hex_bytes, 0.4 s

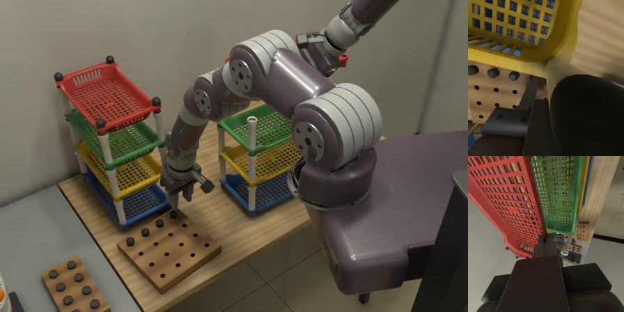R 127 653 1059, -56 80 22, 46 51 -73, 5. L -161 965 976, -11 98 14, 76 0 65, 34. Base. Camera 1037, -1 64 77, 100 2 0

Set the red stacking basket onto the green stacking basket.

7C780A8168027DF7DFFFF800800800800800800A3D800800800
